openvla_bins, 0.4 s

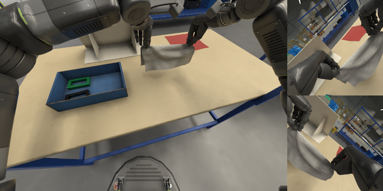R 211 -242 434, -7 40 92, -33 -87 35, 0, tips 15 41 124, 20 53 126, 4 51 125, -13 47 122, -27 49 109. L 14 -228 424, 4 39 92, -17 91 -38, 0, tips 16 -38 125, 22 -51 126, 4 -51 126, -12 -47 122, -27 -49 110. Base. Head 0 39. Camera 373, 0 -57 -82

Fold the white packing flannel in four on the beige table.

127 117 127 131 126 129 0 128 128 128 128 128 128 128 128 128 128 128 128 128 128 128 127 117 128 131 129 127 0 128 128 128 128 128 128 128 128 128 128 128 128 128 128 128 128 128 128 128 128
